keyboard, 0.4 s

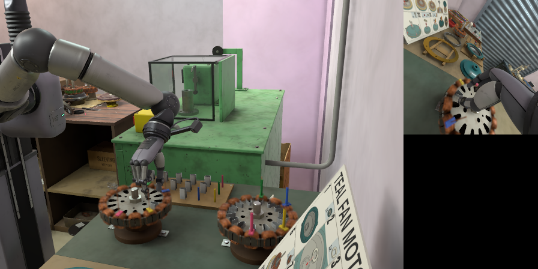R -117 344 682, 9 98 -19, -52 -11 -84, 16, tips 13 19 104, 12 59 106, 5 37 62, -8 34 55. Base. Camera 449, -1 31 95, 100 3 0

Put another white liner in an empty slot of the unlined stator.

> a17 r29 w91 i3 q7 l1 x1
